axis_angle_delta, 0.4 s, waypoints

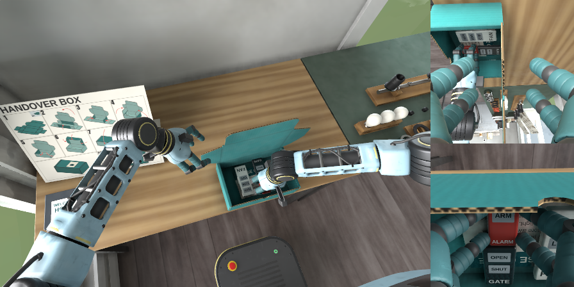R 382 -29 806, 3 0 -100, 2 100 0, 26, tips 19 -20 130, 19 22 130, -19 22 130, -19 -21 130. L 483 177 1010, 4 -55 -83, 100 -2 6, 52, tips 19 34 131, 19 -34 131, -19 -34 131, -19 34 131. Base. Camera 231 214 1607, 40 -14 -91, -28 -96 2

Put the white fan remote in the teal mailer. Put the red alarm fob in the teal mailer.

right position: 0.1 0.2 2.1; rotation: -0.33 -0.93 -0.19 0.2; gripper: 2.8; thumb: 0.0 -0.2 0.0; index: 0.0 0.2 0.0; middle: 0.0 0.2 0.0; ring: 0.0 -0.2 0.0
left position: 0.0 0.0 0.0; gripper: 2.9; thumb: 0.0 -1.0 0.0; index: 0.0 1.1 0.0; middle: 0.0 1.1 0.0; ring: 0.0 -1.1 0.0
